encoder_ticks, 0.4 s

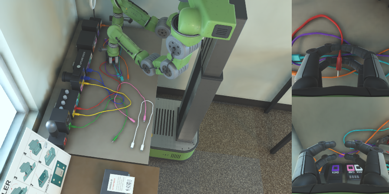R joints 11 -13 41 87 115 154 13, 443 -269 75, 1 0 -100, 0 100 0, 18, tips 19 -17 131, 18 17 130, -18 17 131, -18 -18 130. L joints -40 6 33 59 135 117 -66, 457 -86 0, 10 5 -99, 41 -91 0, 0, tips 18 8 131, 18 -5 132, -18 -6 128, -18 5 127. Torso joints 695. Base. Camera 206 1058 1337, 0 -57 -82, -99 -11 8
2175,1905,2518,3037,3352,3805,2197,18,19,-17,131,18,17,130,-18,17,131,-18,-18,130,1591,2114,2421,2720,3585,3374,1302,0,18,8,131,18,-5,132,-18,-6,128,-18,5,127,695,0,0,2048

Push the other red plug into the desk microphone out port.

2176,1905,2518,3037,3352,3806,2196,18,19,-17,131,18,18,131,-18,17,130,-18,-18,131,1602,2113,2453,2721,3560,3419,1263,0,18,-5,122,18,14,118,-18,5,121,-18,-5,121,695,0,0,2048
